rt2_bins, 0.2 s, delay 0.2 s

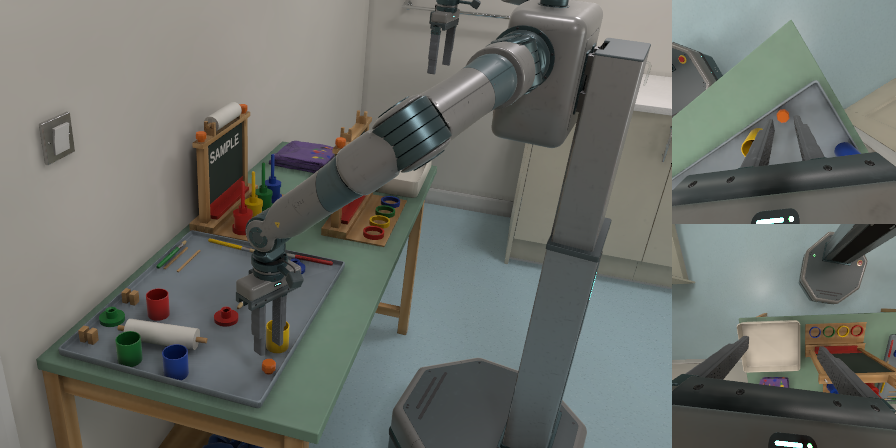R 423 -383 1190, 1 0 -100, 0 100 0, 128. L 366 689 841, 0 0 -100, 28 96 0, 37. Base. Camera -208 1606 1671, 38 -80 -46, -89 -46 6

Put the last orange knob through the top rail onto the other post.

0 128 128 128 128 128 128 0 128 127 128 128 128 128 182 128 128 128
